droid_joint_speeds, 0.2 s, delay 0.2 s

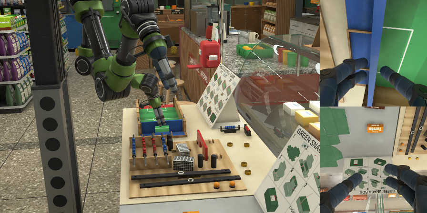R joints 64 27 121 0 -104 -150, 345 -665 1279, 35 2 -94, -6 100 0, 36, tips 0 -27 145, 12 26 147, -12 26 147. L joints -28 -16 100 -38 -91 -55, 376 147 872, 25 -7 -97, 2 100 -7, 20, tips 0 19 145, 12 -18 146, -12 -18 146. Torso joints 797. Base. Camera 234 -1723 1559, 7 95 -31, 100 -8 -4

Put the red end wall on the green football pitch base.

[0.00, 0.00, 0.00, 0.00, 0.00, 0.00, 0.72, 0.000, 0.000, 0.000, 0.000, 0.000, 0.000, 0.000, 0.000, 0.000, -0.01, -0.06, 0.28, -0.01, -0.15, -0.18, 0.82, 0.000, 0.000, 0.000, 0.000, 0.000, 0.000, 0.000, 0.000, 0.000, 0.000, 0.000, 0.000, 0.00]
